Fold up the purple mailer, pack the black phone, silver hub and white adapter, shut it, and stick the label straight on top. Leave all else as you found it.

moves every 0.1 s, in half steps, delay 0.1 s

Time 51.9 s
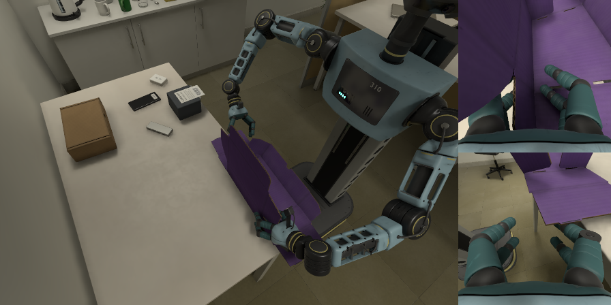C553 R525707433525548416404500471058t519462631i519537631m481537631r481463631e548630523 L536696334450553568586528542030t519523631i519476631m481477631r481517630e635671324

R516430465500512507500i500506500 Li500508497r500533504
R518442451498514511500t500495500i500508500m500506500r500494500
R521460442498510517500i500507500 Lr500534504
R523474435497504522500t500495500i500508500m500506500r500495500 Lr500535503
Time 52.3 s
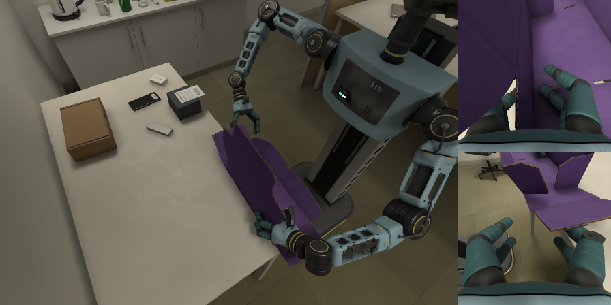C553 R528697427517549414403494478072t519457631i519545631m481542631r481458631e550623525 L536696334449553568586528542029t519523631i519478631m481477631r481517630e635671324

R522486430498498527500i500506500m500504500r500496500 Lr500536503
R523492427497496530500t500495500i500507499m500505500r500494500 Lr500537503
R521494434497496530500m500504500 Li500507499
R521494442497498530500t500495500i500506499m500506500r500494500 Lr500538502
